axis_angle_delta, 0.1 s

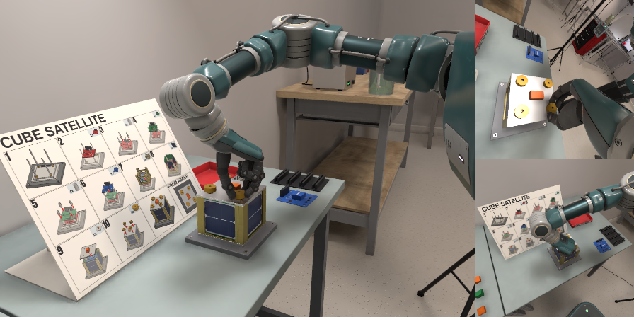R 460 -54 124, 0 1 -100, -71 -70 -1, 16, tips 14 33 124, 23 65 125, 6 63 125, -11 43 56, -22 42 51. Base. Camera 269 620 420, 26 -91 -31, -96 -27 -1

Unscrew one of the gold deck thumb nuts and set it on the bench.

position: 0.0 0.0 0.1; rotation: -0.06 -0.01 -1.00 7.0; gripper: 0.1; thumb: -0.1 0.7 -0.2; index: 0.0 -0.5 -0.1; middle: 0.0 -0.3 -0.1; ring: 0.0 0.0 0.0; little: 0.0 0.0 0.0
base: 0.0 0.0 0.0
